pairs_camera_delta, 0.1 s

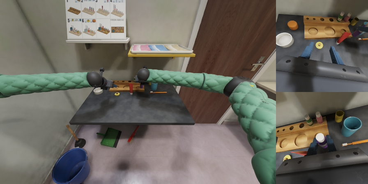R 33 -92 817, -2 9 100, 100 -1 2, 29. L -206 -51 727, 21 10 97, 96 17 -23, 55. Base. Head 0 34. Camera 514, 0 -82 -57

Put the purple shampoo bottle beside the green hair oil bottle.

R: position x=-28 y=-19 z=+18 rotation rx=+0.5 ry=-2.4 rz=-1.9 grip=-9 | L: position x=+0 y=+0 z=+0 | base forward=+0 left=+0 turn_left=+0.0
